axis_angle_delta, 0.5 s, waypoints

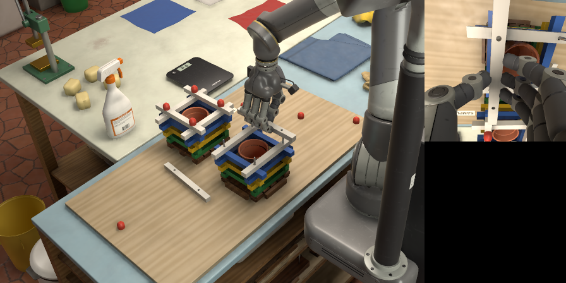R 474 -74 206, 0 6 -100, -1 100 6, 12, tips 0 -18 174, 30 18 177, 0 18 177, -30 17 177. Base. Camera -416 905 1244, 58 -50 -64, -70 -71 -9

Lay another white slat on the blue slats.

position: 0.0 -0.5 -1.4; rotation: -1.00 -0.03 0.01 0.8; gripper: 0.0; thumb: 0.0 1.9 -0.9; index: 0.0 -1.2 -0.4; middle: 0.0 -1.2 -0.4; ring: 0.0 -1.1 -0.4
base: 0.0 0.0 0.0
